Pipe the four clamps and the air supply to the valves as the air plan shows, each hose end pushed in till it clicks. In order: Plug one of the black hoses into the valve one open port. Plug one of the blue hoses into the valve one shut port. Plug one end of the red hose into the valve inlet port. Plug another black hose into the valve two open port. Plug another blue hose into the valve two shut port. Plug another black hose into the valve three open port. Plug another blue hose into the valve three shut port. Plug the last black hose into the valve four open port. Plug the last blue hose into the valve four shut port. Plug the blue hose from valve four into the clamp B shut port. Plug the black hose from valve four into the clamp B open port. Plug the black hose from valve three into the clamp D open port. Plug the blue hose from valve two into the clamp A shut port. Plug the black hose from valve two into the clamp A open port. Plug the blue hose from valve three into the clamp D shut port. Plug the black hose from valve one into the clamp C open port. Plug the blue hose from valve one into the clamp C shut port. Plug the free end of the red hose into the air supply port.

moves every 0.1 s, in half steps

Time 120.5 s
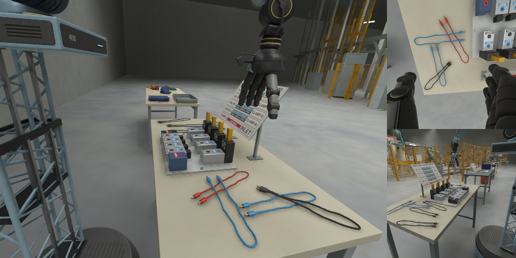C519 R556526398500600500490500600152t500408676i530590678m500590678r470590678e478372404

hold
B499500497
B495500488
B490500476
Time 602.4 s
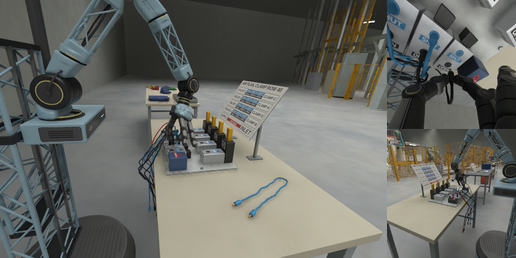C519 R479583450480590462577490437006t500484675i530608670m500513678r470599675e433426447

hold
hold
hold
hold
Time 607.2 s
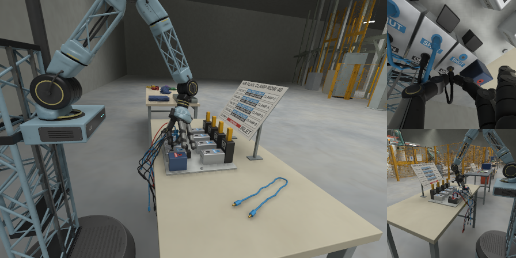C519 R478586451480590462577490437006t500484675i530608670m500513678r470599675e435428448

R496506494
R498506496
R498506498
R500506500
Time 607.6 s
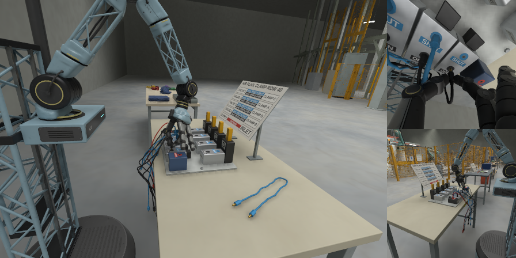C519 R477588450480590462577491437006t500484675i530608670m500513678r470599675e435428448

R502508500
R502510502
R502510504
hold
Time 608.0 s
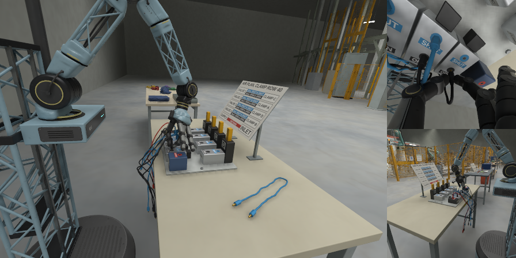C519 R477589451480590462577491437006t500485674i530608670m500513678r470599675e436429448

hold
hold
hold
hold
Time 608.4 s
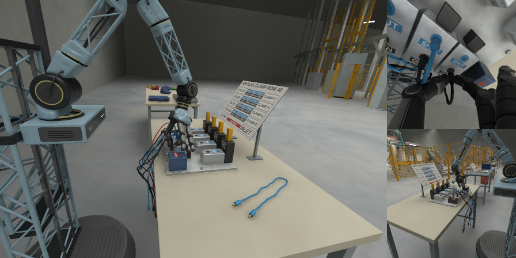C519 R477589451480590462577491437006t500485674i530608670m500513678r470599675e436429448

hold
hold
hold
hold
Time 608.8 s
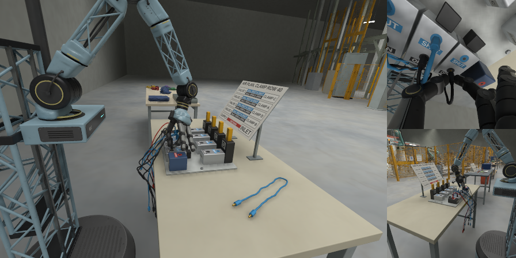C519 R477589451480590462577491437006t500485674i530608670m500513678r470599675e436429448

hold
hold
hold
R500508500
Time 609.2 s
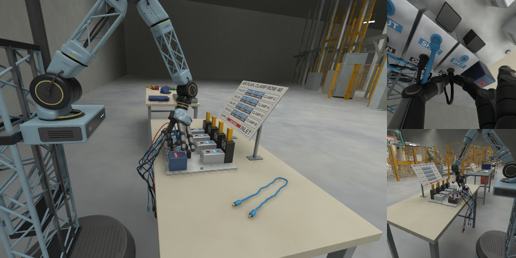C519 R477589451480590462577491437006t500485674i530608670m500513678r470599675e436429448

R498514498
R498518496
R498518498e514512499
R500522498498500500500
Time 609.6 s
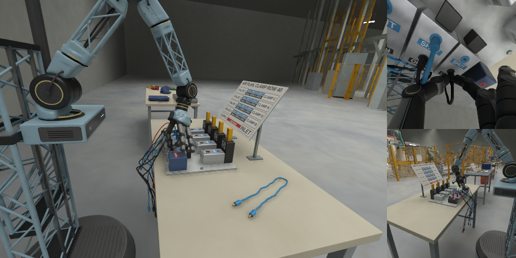C519 R477590450480590462577491437005t500485674i530608670m500514677r470599675e437430448

R500522498
R500522498
hold
R500516498
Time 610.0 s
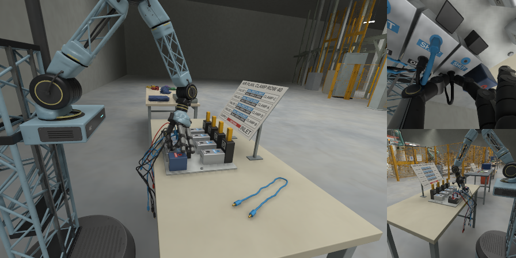C519 R477591450480590462578491437005t500485674i530608670m500513677r470599675e438430448

hold
hold
hold
R500508498
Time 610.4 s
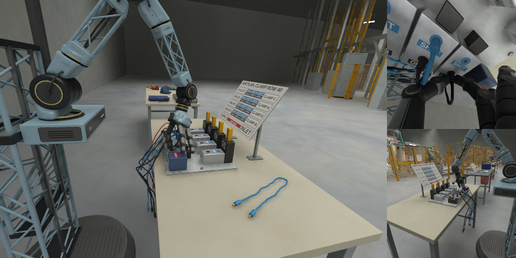C519 R477591450480590462578491437005t500485674i530608670m500514677r470599675e438430448

R500502498
R500498498
R500496498
hold
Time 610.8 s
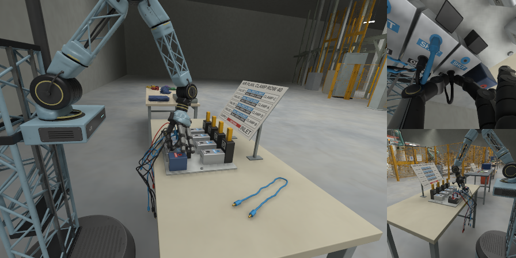C519 R477591450480590462577491437006t500484674i530608670m500513678r470599675e438430447

hold
hold
hold
Rt500529485m500455471r500501499
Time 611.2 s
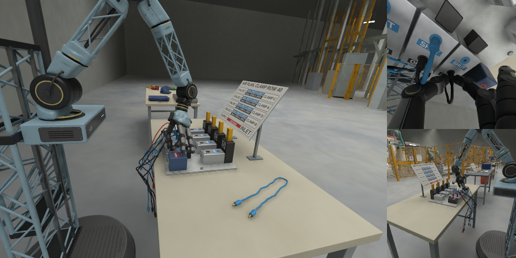C519 R477591450480590462577491437006t500484674i530608670m500513678r470599675e438430447

Rt500518492i500505496m500469483r500509494
Rt500501499i500510493m500494496r500515491
Rt500491501i500517486m500509500r500516489
Rt500490501m500511500r500514489
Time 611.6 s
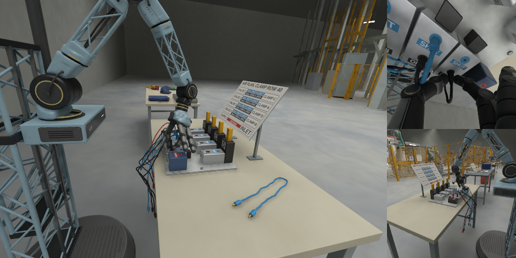C519 R477590450479590462577491437011t500481675i530614666m500515677r470614666e437430447

Rt500491501m500512501r500506495
Rt500493501i500505496m500505501r500507494
Ri500505496r500506495
Rm500499500r500506495
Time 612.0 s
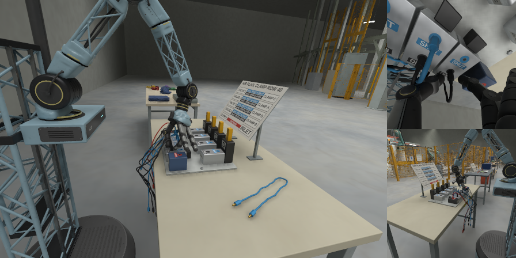C519 R477590450479590462577491437029t500473676i530622659m500525678r470617664e437430447

R498502502t500499500
R500498502r500505496
R502490504t500501500r500504496
R504478506r500503497
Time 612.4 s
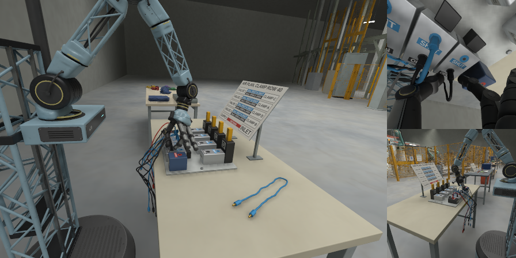C519 R478589450479590462577491437029t500472676i530623658m500524678r470622659e437429448

R507460514
R507442522t500501500
R506426536
R505414548t500502500
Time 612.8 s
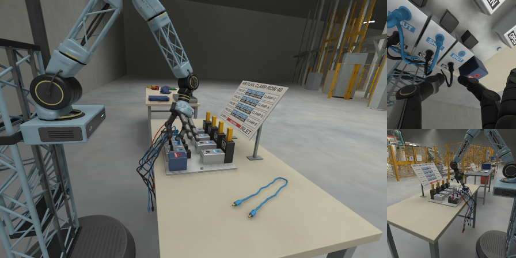C519 R479579454480590462577490437028t500473676i530623658m500524678r470624657e430424447

R498406560
R488404569
R478408570
R474420562e456478501
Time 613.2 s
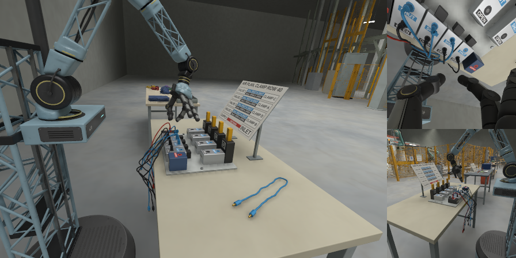C519 R477557469480590462577490437027t500474676i530623658m500524678r470625657e418418449

R477442546e470486498
R488462527
R495484512
hold
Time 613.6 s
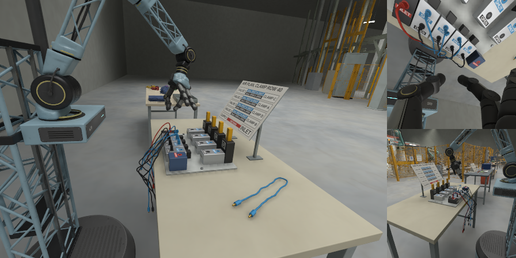C519 R473548476480590461577490437027t500474676i530623658m500524678r470625657e412415449

hold
hold
R500500500
hold
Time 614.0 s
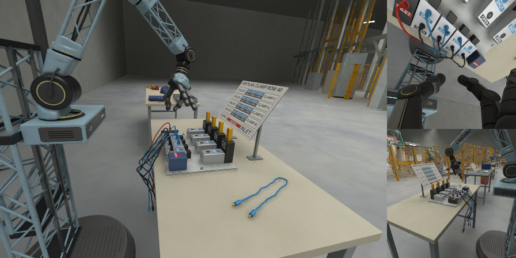C519 R473548476480590461577490437027t500474676i530623658m500524678r470625657e413416449

hold
hold
hold
hold
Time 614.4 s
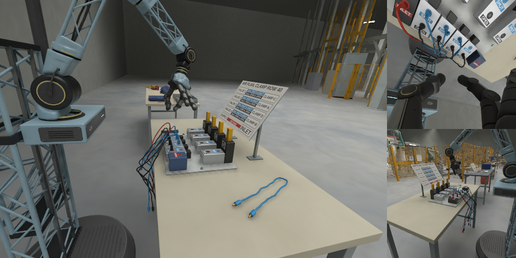C519 R473548476480590461577490437027t500474676i530623658m500524678r470625657e413416449

hold
hold
hold
Rt500497501m500503501
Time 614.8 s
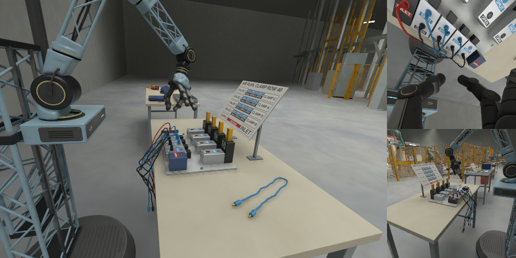C519 R473548476480590461577490437027t500474676i530623658m500524678r470625657e413416449

Rt500481506m500519505
Rt500456506m500542505
Rt500442500m500555500
Rt500454496m500547495
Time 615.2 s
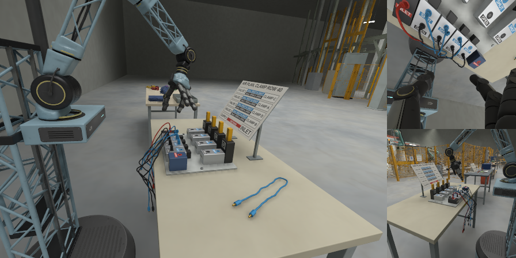C519 R473548476480590461577490437083t500447683i530623658m500554684r470625657e413416449

Rm500527494
Rt500485495
hold
hold
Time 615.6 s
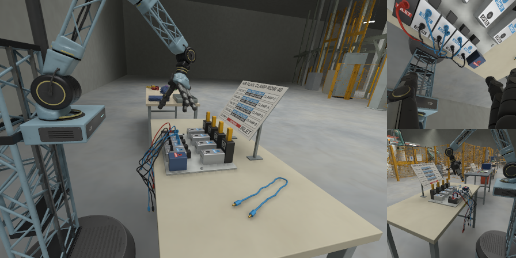C519 R473548476480590461577490437152t500409677i530623658m500590678r470625657e413416449

R509502487504492504500t500501499m500497500
R522502471508480507500t500506499m500493500
R541504447515464513500t500509499m500491500
R554506428521450517500t500510499m500490500
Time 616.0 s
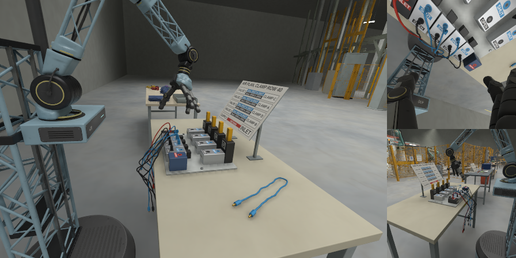C519 R478548470480591464586499449145t500415677i530623658m500583679r470625657e414416445

R557508420523444517500t500509499m500490499
R559508418521442515500t500508499m500490499
R559508420521442515500t500507500m500490500
R559510420521442513500t500506500m500490500
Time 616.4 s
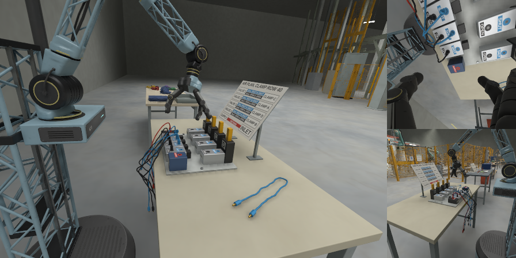C519 R491550453482594471598516491122t500425676i530623658m500570678r470625657e418417436

R559508420521442513500t500507500m500489500
R559506420519442511500t500508500m500489500e526514442
R561510420519440509500t500508500m500489500
R561510416521440509500t500508500m500489500
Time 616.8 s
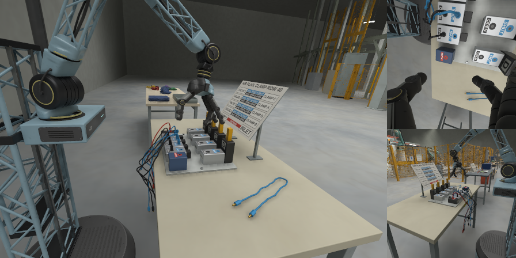C519 R504552435485596478590523537100t500433676i530623658m500556678r470625657e424420424

R559508416521438509500t500508500m500489498
R561508418518438507500t500509500m500489493
R561512418518438505500t500509500m500489488
R561522420520436505500t500510500m500489485
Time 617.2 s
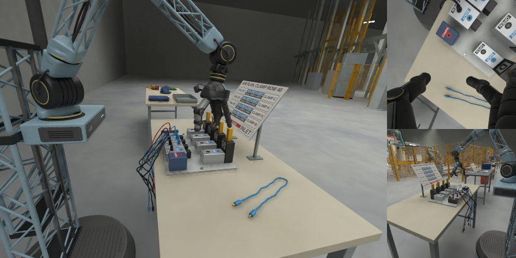C519 R516554420486598485566520572079t500441676i530623658m500543673r470625657e430426410

R561530418520434503500t500509499m500490489
R559540420520432501500t500509495m500490494e534554412
R557552422518430501500t500510490m500490498e536562407
R555562424518430499500t500510487m500490500
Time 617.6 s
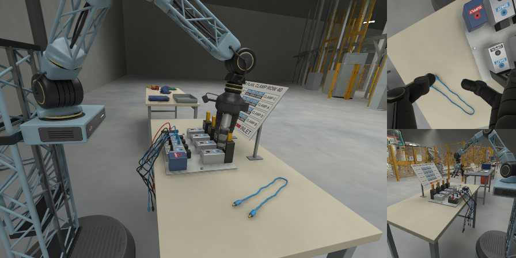C519 R530563401489599495515507599051t500454672i530623658m500528660r470625657e438438391

R554570428520428497500t500510486m500495500
R552574431520428495500t500510491m500495500
R550572433518432493500t500509495
R548568437515436491500t500507499m500497500
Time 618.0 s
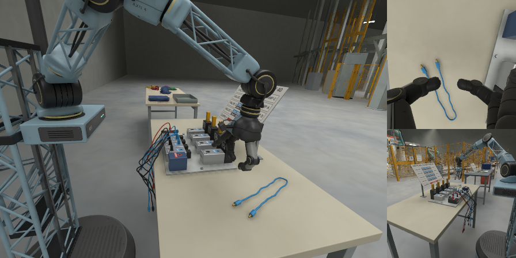C519 R542578385491599504463493592030t500467657i530623658m500521660r470625657e446456372

R537552450511450491500t500506500
R524536466508466493500t500506501
R513518485504482496500t500505500
Rt500505500
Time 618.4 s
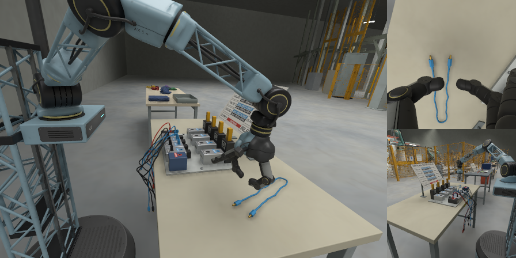C519 R547586377492599509439489578023t500473658i530623658m500520660r470625657e449468364

R502500500t500500499i500501499m500499500
Rt500503498i500499500m500492497r500497503
R500500500t500501500i500502498m500500501r500501500
Rt500502501i500504496m500503501
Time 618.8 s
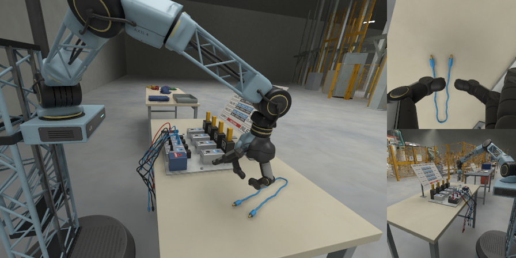C519 R548587377493599508438489578016t500477657i530620661m500516659r470624658e449468364

Ri500505496m500504501r500501499
R498500502i500505496
Rt500501500i500503497
hold
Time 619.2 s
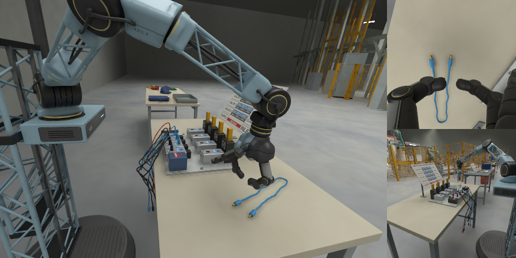C519 R547587377493599508438489578019t500478658i530624658m500519660r470623658e449467364

hold
R496514500498502498500i500503497
R490532499494504494500
R484556497490506493500
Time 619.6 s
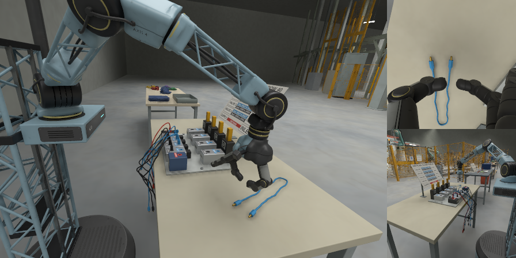C519 R547590377495600506439492579018t500478658i530622659m500519660r470623658e448467364

R482568497485510491500e503496508
R484562497487508491500e505496510
R488542499492506493500e503494510
R494520500e501496508
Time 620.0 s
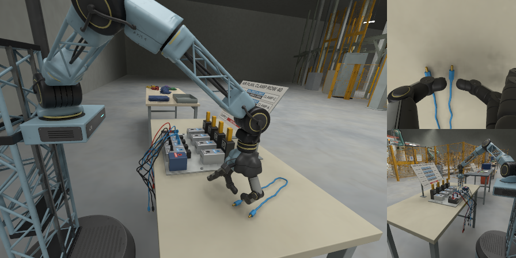C519 R544603376501600498443502582018t500478658i530622659m500519660r470623658e449466366

Re500498504
hold
hold
hold
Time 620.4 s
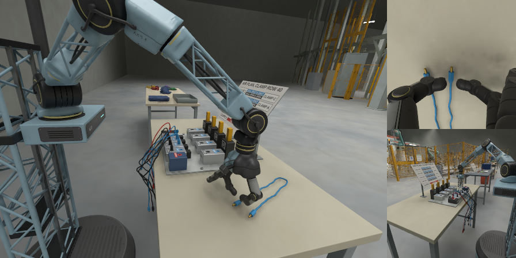C519 R543604376501600498444503583018t500478658i530622659m500519660r470623658e450466366

R500504502
R498508504
R498510504
R500508504
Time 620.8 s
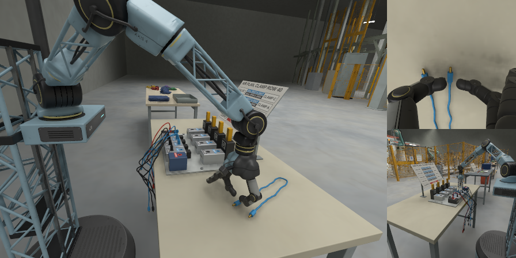C519 R543605377501600497444503583018t500478658i530622659m500519660r470623658e450467367

R500508504
R500510504
R498510504
R498510502
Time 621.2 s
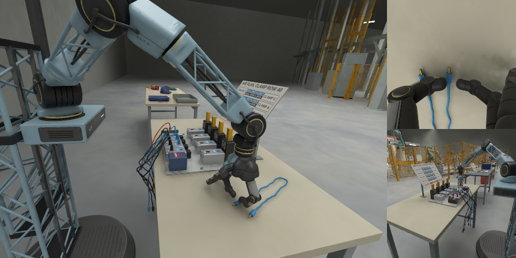C519 R543607378501600498444503583018t500478658i530622659m500519660r470623658e451468367

R500510500
R500510500
R500510500
R500508502
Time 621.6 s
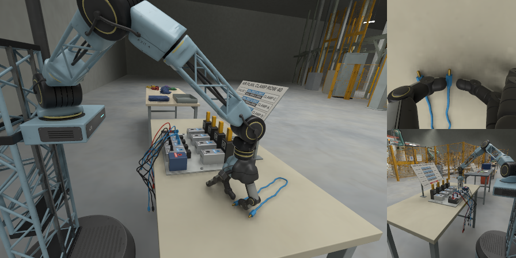C519 R543609378501600498444503583018t500478658i530622659m500519660r470623658e452469367

R500508502
R500508500
R498506500
R498502504i500502498
